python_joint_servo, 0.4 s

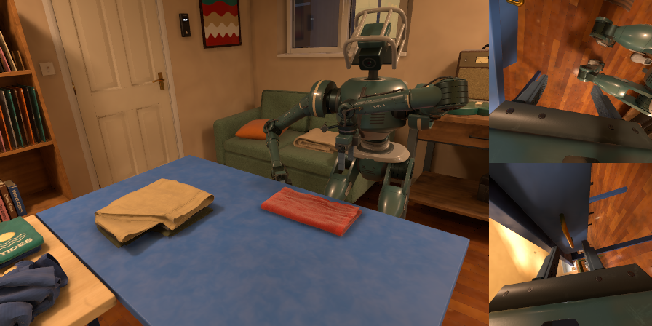R joints 4 59 -48 105 -131 -23 -93, 440 -190 691, 77 63 -5, -7 0 -100, 44. L joints 111 20 -104 114 110 -77 0, 339 25 850, -7 0 -100, -100 -2 7, 84. Torso joints 244. Base. Camera 1421 423 1311, -71 -59 -37, -62 78 -6
right.servo_j([0.062, 1.028, -0.845, 1.836, -2.280, -0.410, -1.625])
right.gripper.move(0.044)
left.servo_j([1.937, 0.351, -1.812, 1.982, 1.917, -1.344, -0.006])
left.gripper.move(0.084)
torso.move(0.244)
base.move(0.000, 0.000, 0.000)

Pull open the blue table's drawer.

right.servo_j([0.120, 0.956, -0.848, 1.810, -2.280, -0.341, -1.637])
right.gripper.move(0.038)
